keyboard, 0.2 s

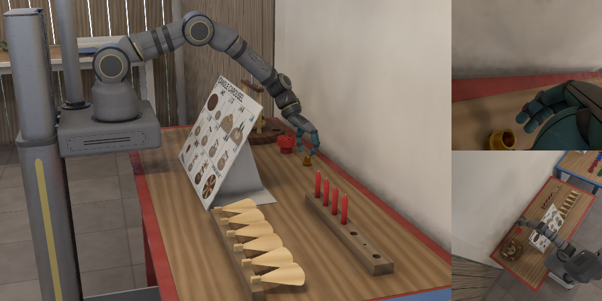R 240 545 1517, 0 100 0, 69 0 -72, 29, tips 13 18 105, 20 61 105, 5 60 106. Base. Camera 594, -1 34 94, 100 2 0

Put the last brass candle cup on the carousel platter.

> d2 f14 s2 x6 thumb 0 -1 0 index 0 -1 1 middle 0 -1 1
